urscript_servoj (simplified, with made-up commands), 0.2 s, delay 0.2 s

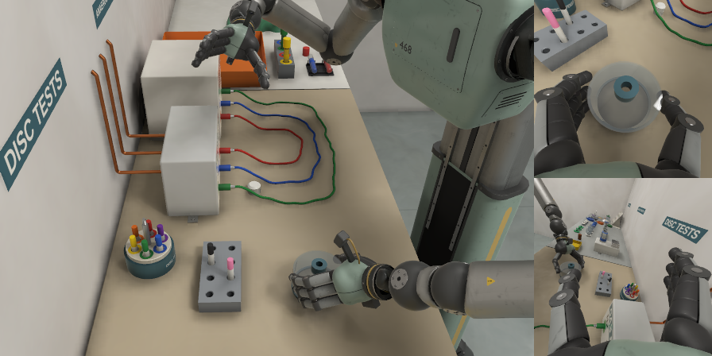R joints -18 37 42 133 -67 27 121, 421 -236 336, 50 86 -9, 80 -42 43, 126, tips 0 -73 145, 23 72 147, 0 72 147, -23 72 147. L joints 57 69 -104 121 -10 3 137, 393 111 47, 22 -78 -59, -96 -28 0, 96, tips 0 60 145, 23 -51 147, 0 -54 147, -23 -53 146. Torso joints 814. Base. Camera 778 644 790, -35 -70 -62, -90 44 2
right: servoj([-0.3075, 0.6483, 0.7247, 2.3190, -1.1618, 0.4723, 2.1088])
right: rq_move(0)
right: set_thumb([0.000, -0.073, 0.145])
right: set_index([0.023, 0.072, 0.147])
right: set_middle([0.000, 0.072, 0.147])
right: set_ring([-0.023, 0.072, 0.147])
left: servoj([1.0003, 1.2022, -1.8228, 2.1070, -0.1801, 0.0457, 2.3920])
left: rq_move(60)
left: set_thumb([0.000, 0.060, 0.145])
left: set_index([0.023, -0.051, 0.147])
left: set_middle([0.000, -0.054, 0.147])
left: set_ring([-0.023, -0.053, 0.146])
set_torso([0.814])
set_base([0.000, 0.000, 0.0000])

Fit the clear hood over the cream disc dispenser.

right: servoj([-0.3046, 0.8578, 0.6331, 2.2783, -1.1994, 0.4658, 2.0883])
right: rq_move(57)
right: set_thumb([0.000, -0.059, 0.145])
right: set_index([0.023, 0.055, 0.146])
right: set_middle([0.000, 0.055, 0.146])
right: set_ring([-0.023, 0.055, 0.146])
left: servoj([1.1425, 1.1655, -1.7538, 2.1590, -0.3181, 0.0119, 2.5494])
left: rq_move(95)
left: set_thumb([0.000, 0.041, 0.145])
left: set_index([0.023, -0.041, 0.147])
left: set_middle([0.000, -0.040, 0.147])
left: set_ring([-0.023, -0.040, 0.146])
